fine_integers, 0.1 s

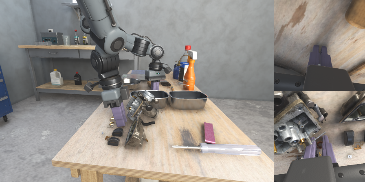R 336 -186 15, 22 0 -98, 0 -100 0, 15. L 444 125 13, 2 -3 -100, 86 51 0, 5. Base. Camera 440 -631 276, -11 94 -32, 99 12 1
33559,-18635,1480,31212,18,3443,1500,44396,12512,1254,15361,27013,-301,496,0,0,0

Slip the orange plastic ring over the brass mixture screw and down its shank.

33552,-18609,1478,31195,14,3446,900,44371,12495,1254,15364,27000,-279,447,-7,2,0
